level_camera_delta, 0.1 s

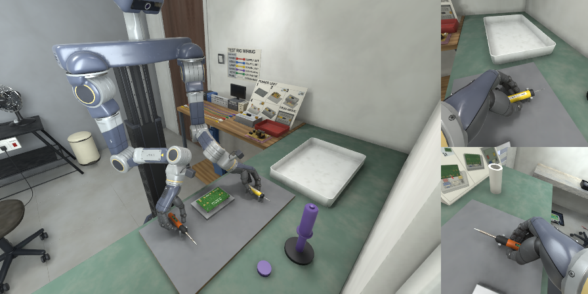R -163 585 458, 32 92 -21, -73 10 -68, 23, tips 15 28 125, 21 65 125, 4 65 126, -12 66 122, -28 69 109. L 125 586 618, 32 81 -48, -73 -11 -67, 22, tips 15 -29 125, 23 -66 126, 6 -66 125, -10 -40 66, -21 -39 60. Base. Camera 631, -1 52 86, 100 2 0

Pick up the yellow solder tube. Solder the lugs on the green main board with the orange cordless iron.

R500500500500500500491t500505500i500495500m500494500r500495500l500497500 L500500500500500500491t500495500i500505500m500505500r500500500l500500501
